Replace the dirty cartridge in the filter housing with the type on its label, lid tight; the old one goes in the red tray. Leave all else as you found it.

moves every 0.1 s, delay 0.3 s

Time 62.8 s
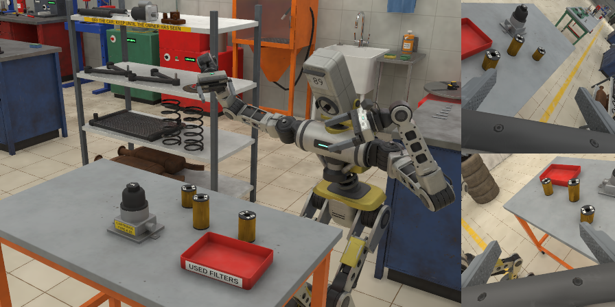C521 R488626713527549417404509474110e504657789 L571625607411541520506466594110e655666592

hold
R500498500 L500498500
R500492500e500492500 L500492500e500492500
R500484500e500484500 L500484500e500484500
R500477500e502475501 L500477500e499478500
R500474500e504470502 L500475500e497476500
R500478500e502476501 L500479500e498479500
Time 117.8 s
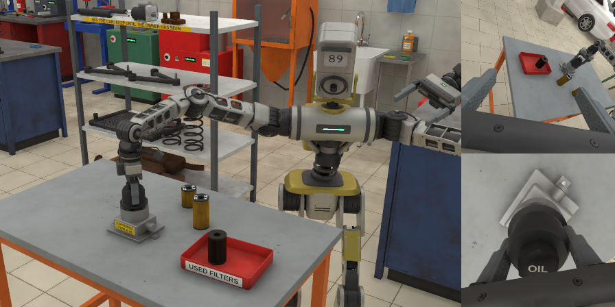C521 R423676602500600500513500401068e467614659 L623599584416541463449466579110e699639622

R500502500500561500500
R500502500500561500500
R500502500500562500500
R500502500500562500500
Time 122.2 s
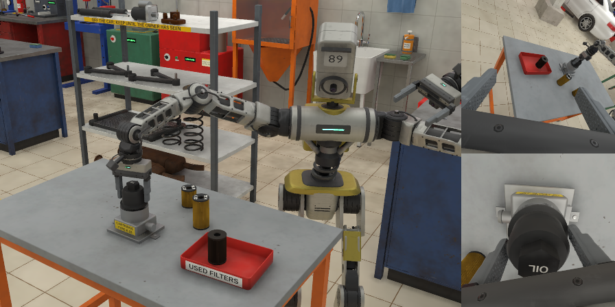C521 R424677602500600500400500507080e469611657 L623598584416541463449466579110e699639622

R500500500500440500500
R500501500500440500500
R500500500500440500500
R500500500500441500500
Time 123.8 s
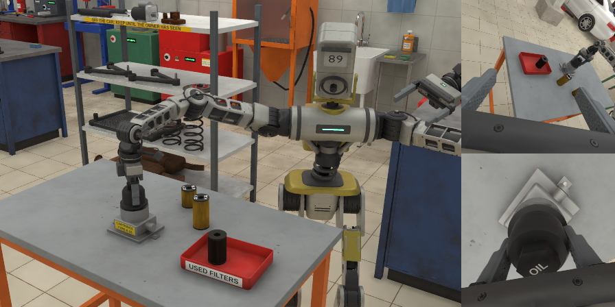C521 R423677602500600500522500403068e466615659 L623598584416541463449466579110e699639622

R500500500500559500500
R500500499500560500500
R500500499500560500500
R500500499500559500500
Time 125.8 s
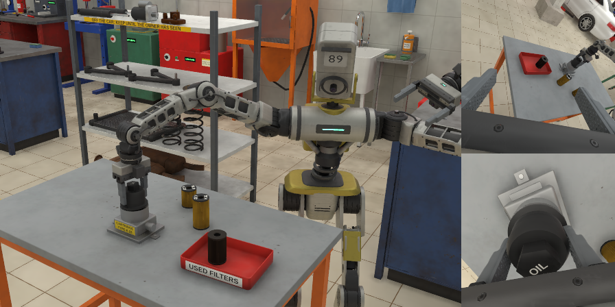C521 R424677602500600500576500565068e475605649 L623599584416541463449466579110e699639622

R500501500500555500500
R500501500500535500500
R500500500500513500500
hold
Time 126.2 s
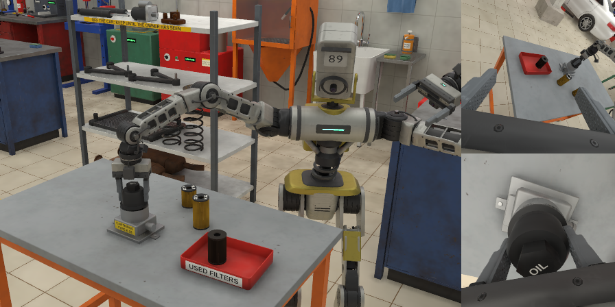C521 R423677602500600500597500475068e478604645 L623599584416541463449466579110e699639622

hold
R500500500500485500512
R500500500500469500500
R500500500500455500500
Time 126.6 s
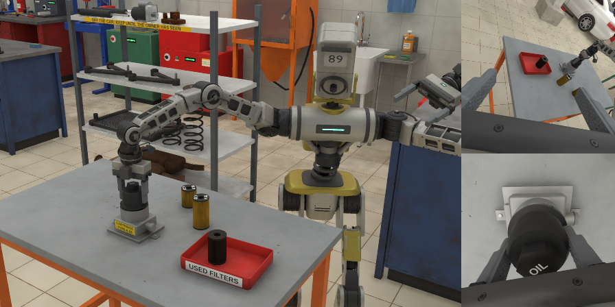C521 R423677602500600500593500464068e479604644 L623599584416541463449466579110e699639622

R500500500500446500500
R500500500500442500500
R500500500500441500500
R500500500500441500500
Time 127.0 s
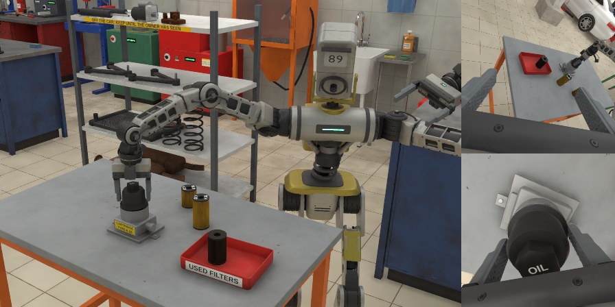C521 R424678602500600500599500514080e477604646 L623598584416541463449466579110e699639622

R500500500500441500500
R500500500500441500500
R500500500500441500500
R500500500500440500500
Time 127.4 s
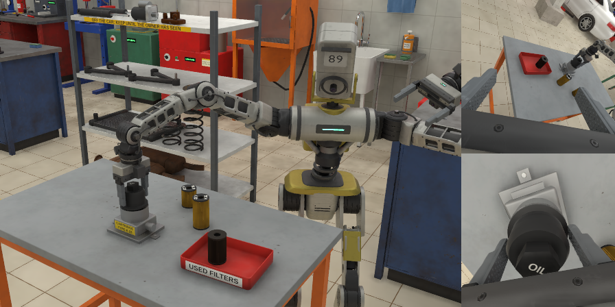C521 R424678602500600500544500590080e474606651 L623598584416541463449466579110e699639622

R499500500499440500500
R500500500499441500500
R500500500500441500500
R500500500500441500500
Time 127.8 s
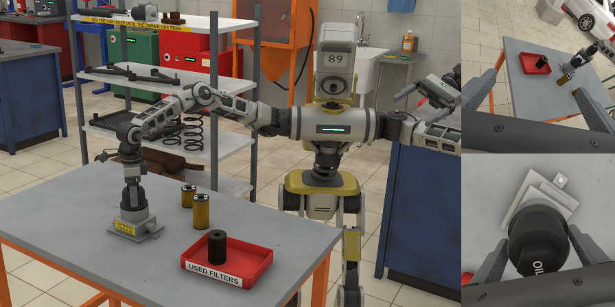C521 R423678602500600500458500591080e471608654 L623599584416541463449466579110e699639622

R500500500500441500500
R500500500500441500500
R500500499500441500500
R500500500500441500500
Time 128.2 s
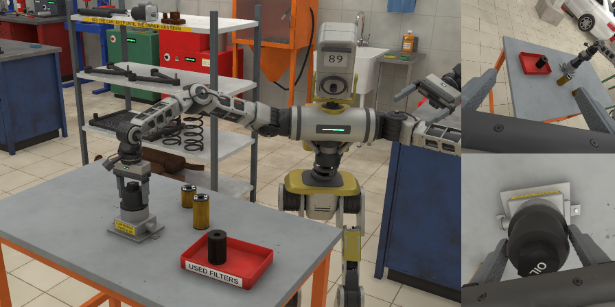C521 R423678602500600500404500527080e469610656 L623599584416541463449466579110e699639622

R500500500500441500500
R500500500500440500500
R500501500500440500500
R500501500500441500500
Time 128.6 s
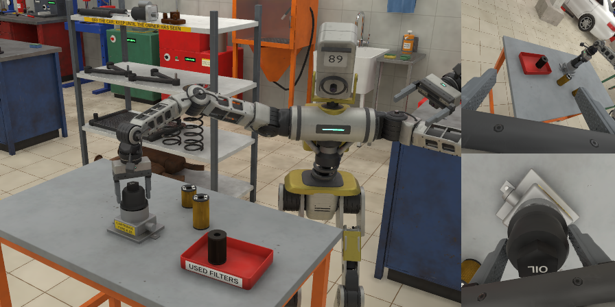C521 R423677602500600500418500443080e468612658 L623598584416541463449466579110e699639622

R500500500500441500500
R501500500500441500500
R501500500500445500500
R500500500500465500500
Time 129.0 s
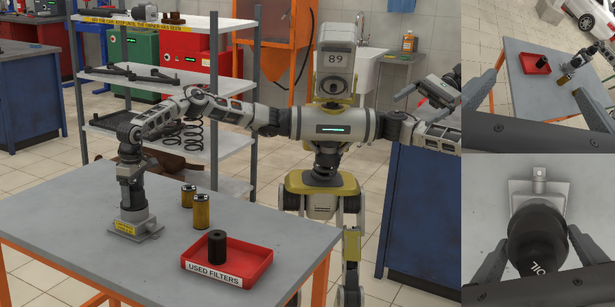C521 R423678602500600500480500402080e467614659 L623598584416541463449466579110e699639622

R500500500500487500500
hold
hold
R500500500500515500460
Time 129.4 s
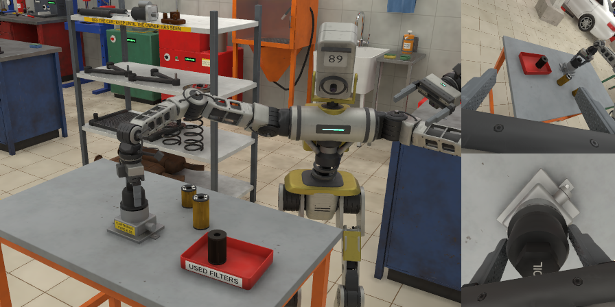C521 R424678602500600500543500410080e466615660 L623598584416541463449466579110e699639622

R500500500500531500460
R500500500500545500460
R500500499500554500490
R500500500500558500490
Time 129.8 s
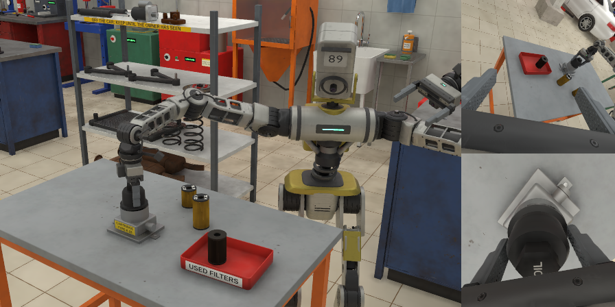C521 R424678602500600500522500403068e466615660 L623598584416541463449466579110e699639622

R500500500500559500490
R500500500500559500500
R500500500500559500500
R500500500500559500500
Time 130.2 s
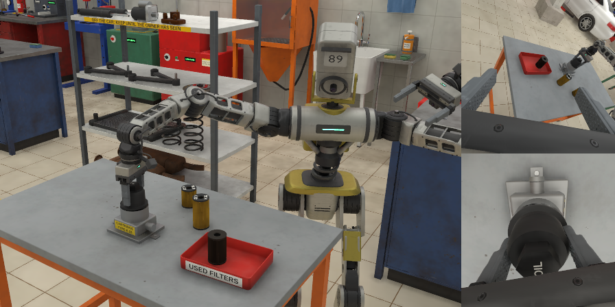C521 R424678602500600500453500412068e467613659 L623599584416541463449466579110e699639622

R500500500500559500500
R500500500500560500500
R500500500500560500500
R500500500500559500500
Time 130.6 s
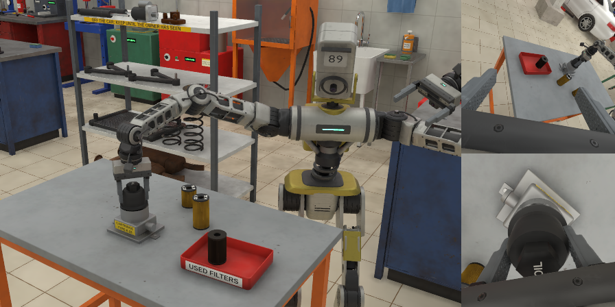C521 R423678602500600500400500490068e469611656 L623599584416541463449466579110e699639622

R500500500500559500500
R500500500500559500500
R500500500500559500500
R500500500500559500500
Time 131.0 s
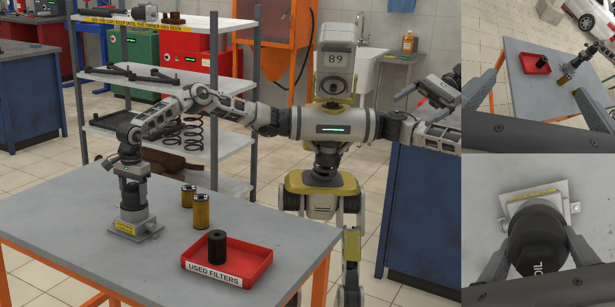C521 R423678602500600500429500570068e471609654 L623598584416541463449466579110e699639622

R500500500500559500500
R500501500500559500500
R500501500500559500500
R500501500500560500500
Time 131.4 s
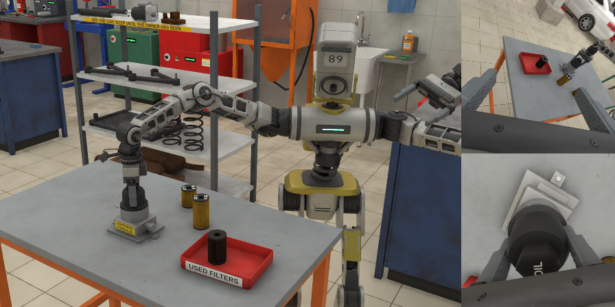C521 R423678602500600500508500600068e473607652 L623598584416541463449466579110e699639622

R500501500500560500500
R500501500500559500500
R500501500500559500500
R500501500500559500500
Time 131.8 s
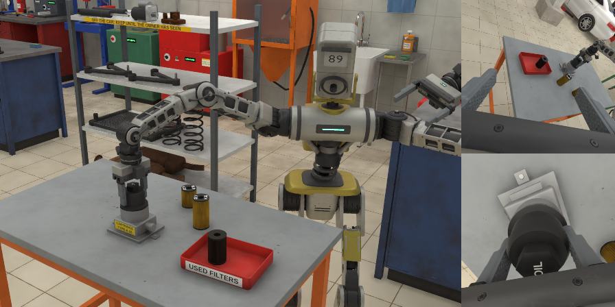C521 R423678602500600500582500557068e475605648 L623598584416541463449466579110e699639622

R500501500500555500500
R500500500500535500500
hold
R500500500500502500500
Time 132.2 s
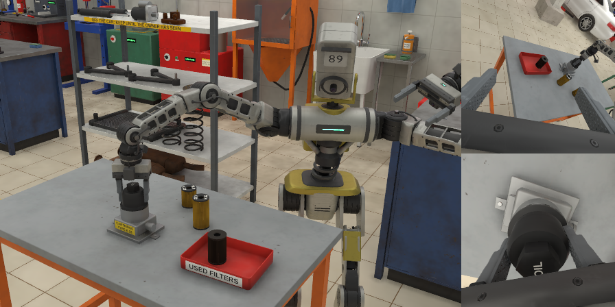C521 R424678602500600500597500476068e478604645 L623599584416541463449466579110e699639622

hold
hold
R500500500500485500512
R500500500500468500500
R500500500500454500500
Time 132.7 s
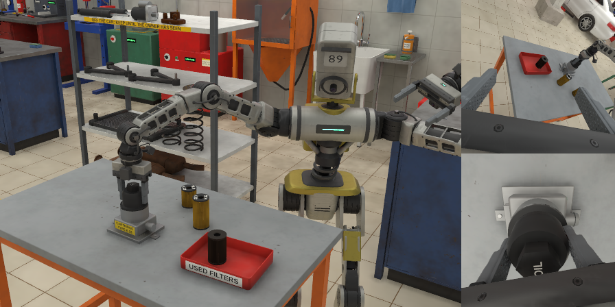C521 R424678602500600500594500465068e479604644 L623599584416541463449466579110e699639622

R500500500500445500500
R500500500500440500500
R500500500500440500500
R500500500500440500500
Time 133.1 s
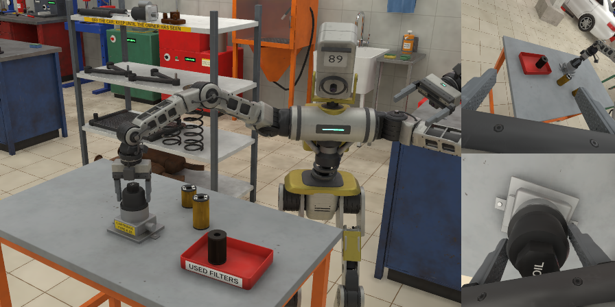C521 R424678602500600500599500516080e476605647 L623598584416541463449466579110e699639622

R500500500500439500500
R499500500500439501500
R500500499500440500500
R500500500500440500500
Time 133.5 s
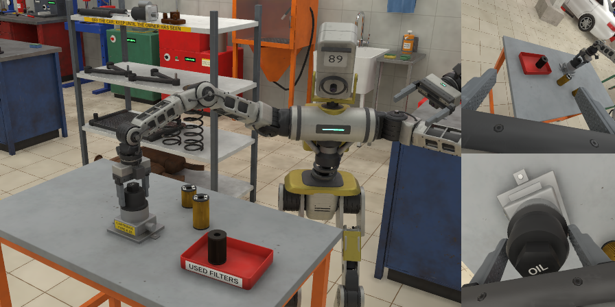C521 R424678602501600500550500587080e473606651 L623598584416541463449466579110e699639622

R500500500500439500500
R500500500500439500500
R500500500500440500500
R500500500500440500500
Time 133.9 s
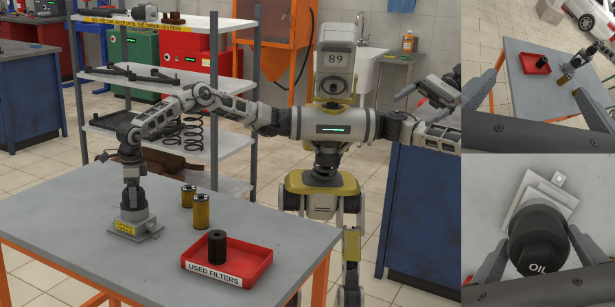C521 R423678602500600500464500593080e471608654 L623599584416541463449466579110e699639622

R500500500500443500500
R500500500500464500500
R500500500500487500500
hold
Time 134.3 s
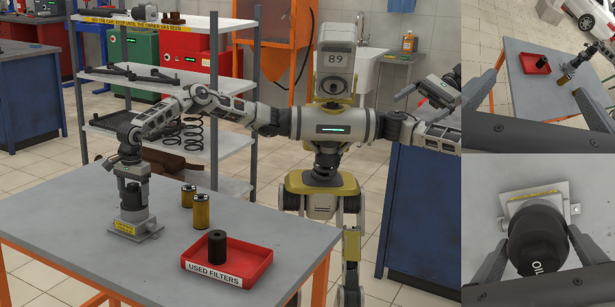C521 R423678602500600500405499530080e469611656 L623598584416541463449466579110e699639622

hold
R500501500500514500460
R500501500500529500460
R500500500500542500460
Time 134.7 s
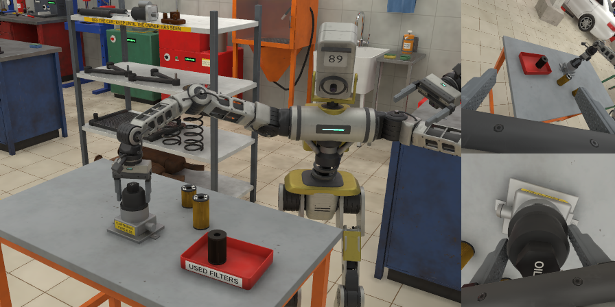C521 R423678602499600500400499509080e469611657 L623599584416541463449466579110e699639622

R500500500500551500490
R500500500500555500490
R500500500500556500490
R500500500500556500500
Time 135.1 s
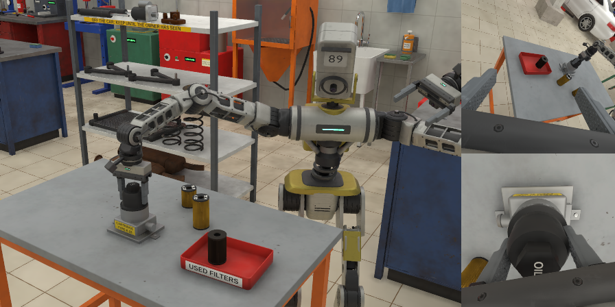C521 R423678602500600500415499553068e470609655 L623599584416541463449466579110e699639622

R500500500499556500500
R500500500499555500500
R500500500500555500500
R500500500500556500500
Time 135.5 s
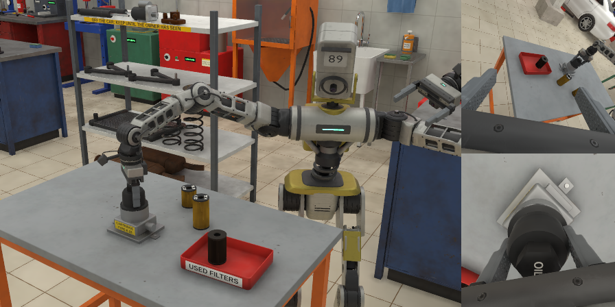C521 R423678602500600501482499598068e472608653 L623599584416541463449466579110e699639622

R500500500500555500500
R500500500500547500500
R500500500500537500500
R500499500500529500500
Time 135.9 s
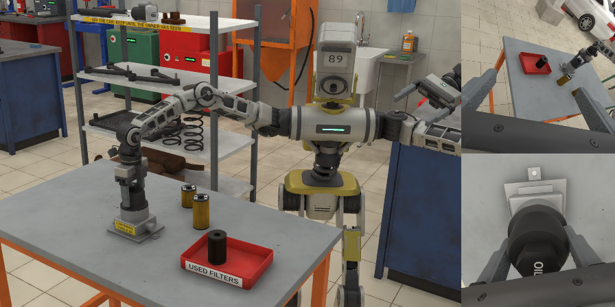C521 R423679602500600500560499580068e474606650 L623599584416541463449466579110e699639622

R500499500500523500500
R500500500500517500500
R500500500500514500500
R500500501500511500500
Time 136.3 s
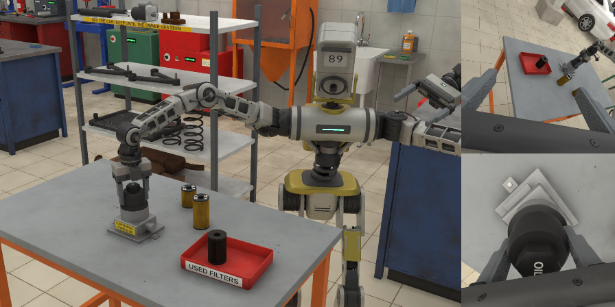C521 R424679602500600500591500542068e476605648 L623599584416541463449466579110e699639622

hold
hold
R500500500500506500540
R500500500500506500540
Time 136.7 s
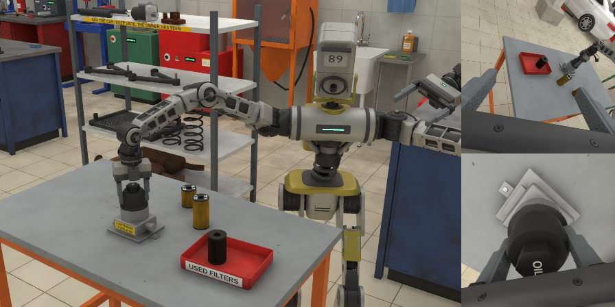C521 R424679602500600500594500533068e476605648 L623598584416541463449466579110e699639622

R500500500500505500537
hold
R500496500
R500488500
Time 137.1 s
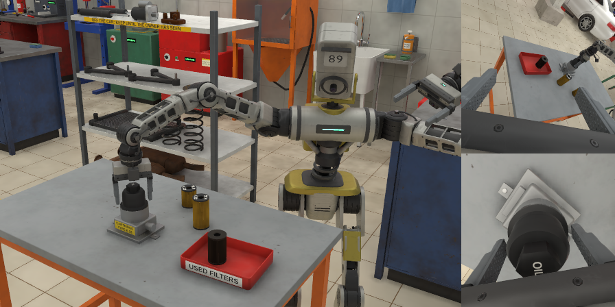C521 R423679602500600500596500530108e476605648 L623598584416541463449466579110e699639622

R501477501499495503500
R504466503496486508500
R508462506494478513500e511460538
R512465509493473516500
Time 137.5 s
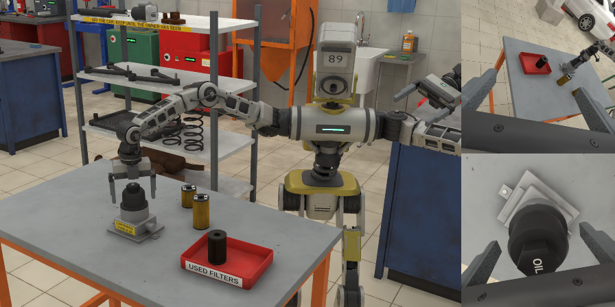C521 R423676602500600500596500528110e476604648 L623599584416541463449466579110e699639622

R514470511493470519500
R519472515495468522500e519468557
R525475518497467525500e515479564
R524481517499472523500e512488557
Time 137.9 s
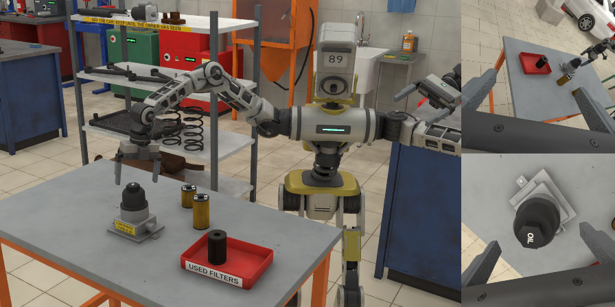C521 R427660604482597487578522558110e484585667 L623598584416541463449466579110e699639622

R520487513500479518500e510495541
R511494507501488510500e505499522
Re501500507
R500501500
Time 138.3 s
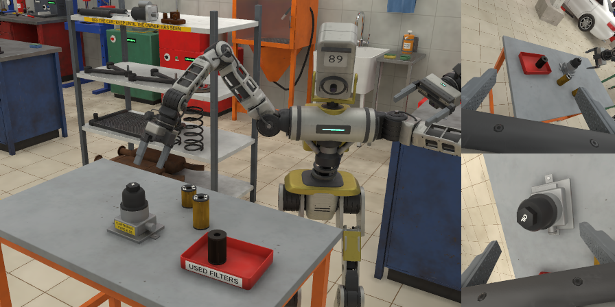C521 R437651611459586470535545582110e490578690 L623598584416541463449466579110e699639622

hold
hold
hold
hold
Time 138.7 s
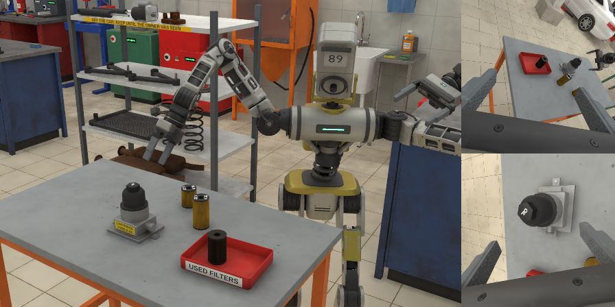C521 R438650612456584468527546585110e490578692 L623599584416541463449466579110e699639622

hold
hold
hold
hold
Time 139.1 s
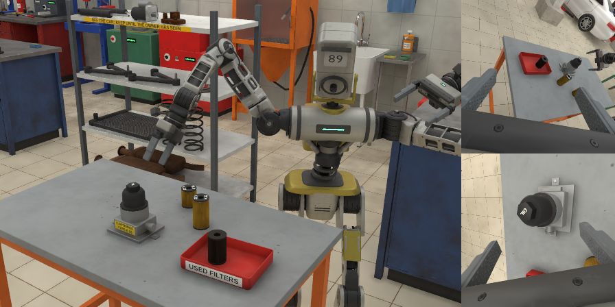C521 R439650612456584468527546585110e490578692 L623599584416541463449466579110e699639622

hold
hold
hold
hold
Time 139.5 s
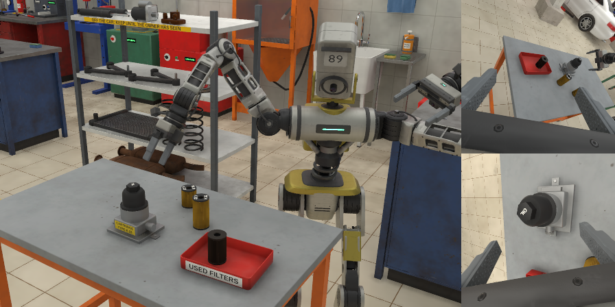C521 R439650612456584468527546585110e490578692 L623599584416541463449466579110e699639622

done
